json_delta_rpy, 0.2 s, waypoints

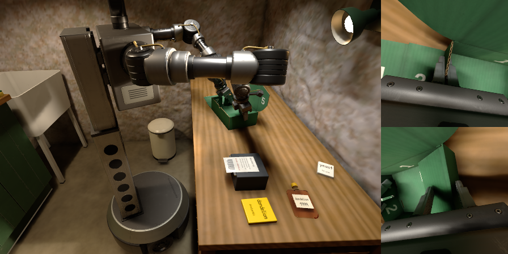R 544 -206 72, 37 23 -90, -12 -95 -29, 46. L 616 13 34, 55 -7 -84, -12 -99 0, 2. Base. Camera -48 -907 598, 32 76 -56, 91 -40 -2

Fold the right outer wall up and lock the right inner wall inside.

{"right": {"position": {"x": 2.2, "y": -3.2, "z": -14.7}, "rotation": {"roll": -12.5, "pitch": 1.6, "yaw": -0.2}}, "left": {"position": {"x": 0.6, "y": -0.8, "z": -6.4}, "rotation": {"roll": -0.2, "pitch": -1.8, "yaw": -0.1}, "grip": 0.00}}
